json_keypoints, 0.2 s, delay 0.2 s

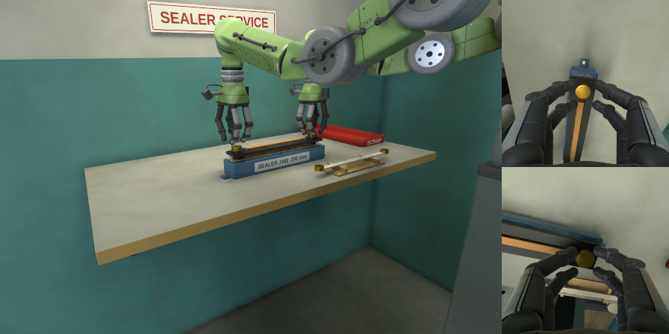R 466 -10 96, -1 0 -100, 27 -96 0, 23, tips 18 -19 147, 18 20 147, -18 20 147, -18 -20 147. L 465 277 113, 6 1 -100, 99 13 6, 24, tips 18 20 146, 18 -20 147, -18 -20 147, -18 20 147. Base. Camera -249 625 288, 83 -46 -32, -50 -87 -4
{"right": {"points": [466.5, -9.8, 215.8, 460.0, 10.4, 95.8, 471.4, -31.1, 95.9], "thumb": [18.4, -19.4, 146.8], "index": [18.4, 19.6, 146.8], "middle": [-18.4, 19.6, 146.8], "ring": [-18.4, -19.8, 146.8]}, "left": {"points": [458.3, 275.6, 233.2, 486.6, 279.7, 114.6, 443.2, 273.9, 112.1], "thumb": [18.4, 20.2, 146.3], "index": [18.4, -19.7, 146.6], "middle": [-18.4, -19.7, 146.6], "ring": [-18.4, 19.9, 146.6]}, "base": [0.0, 0.0, 0.000]}

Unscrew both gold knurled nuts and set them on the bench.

{"right": {"points": [466.6, -10.5, 215.3, 460.3, 10.1, 95.2, 472.0, -32.0, 95.4], "thumb": [18.4, -19.6, 146.9], "index": [18.4, 20.1, 146.9], "middle": [-18.4, 20.1, 146.9], "ring": [-18.4, -20.3, 146.9]}, "left": {"points": [461.7, 271.9, 231.1, 480.0, 257.8, 111.2, 446.2, 286.6, 110.9], "thumb": [18.4, 20.5, 146.2], "index": [18.4, -20.1, 146.7], "middle": [-18.4, -20.1, 146.7], "ring": [-18.4, 20.2, 146.7]}}
